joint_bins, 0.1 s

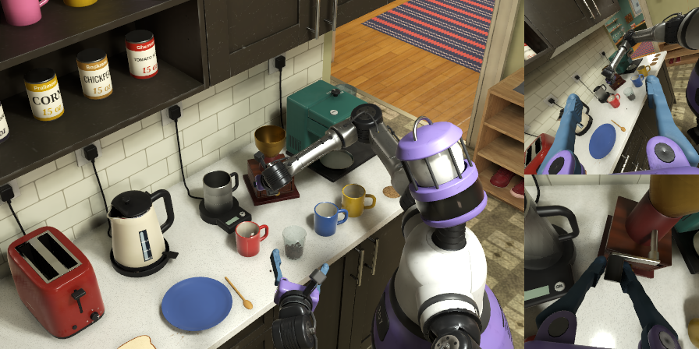R joints 109 71 -122 106 49 -89 -68, 487 -555 105, 21 -67 -71, -95 -30 0, 19. L joints 52 32 -17 120 -64 67 -37, 382 78 397, -7 -100 -7, -95 8 -29, 100. Torso joints 281. Camera 407 1140 1488, 4 -78 -62, -100 -4 -2

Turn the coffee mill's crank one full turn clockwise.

132 130 131 130 130 124 123 48 128 128 128 128 128 128 128 255 128
